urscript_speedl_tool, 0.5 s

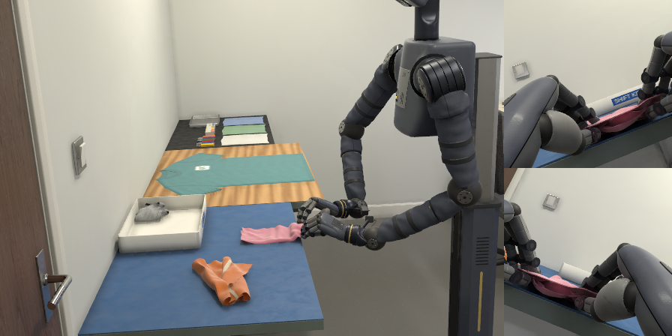R 133 718 1932, -76 48 -43, -53 -85 -2, 0, tips 15 36 125, 19 50 125, 5 50 127, -12 47 122, -28 49 109. L 135 719 1843, -78 48 41, 52 85 1, 0, tips 15 -37 125, 22 -51 126, 3 -50 127, -12 -47 122, -28 -49 109. Base. Camera 748, -1 26 97, 100 6 0

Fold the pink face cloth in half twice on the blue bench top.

speedl(in_tool([-0.004, 0.075, 0.002, 0.66, -0.01, 0.30]), a=5) # right
rq_move(254) # right
set_thumb([0.000, 0.000, 0.000]) # right
set_index([0.000, 0.000, 0.000]) # right
set_middle([0.000, 0.000, 0.000]) # right
set_ring([0.000, 0.000, 0.000]) # right
set_little([0.000, 0.000, 0.000]) # right
speedl(in_tool([0.001, -0.075, 0.003, -0.66, 0.00, -0.31]), a=5) # left
rq_move(255) # left
set_thumb([0.000, 0.000, 0.000]) # left
set_index([0.000, 0.000, 0.000]) # left
set_middle([0.000, 0.000, 0.000]) # left
set_ring([0.000, 0.000, 0.000]) # left
set_little([0.000, 0.000, 0.000]) # left
set_base([0.000, 0.000, 0.000])
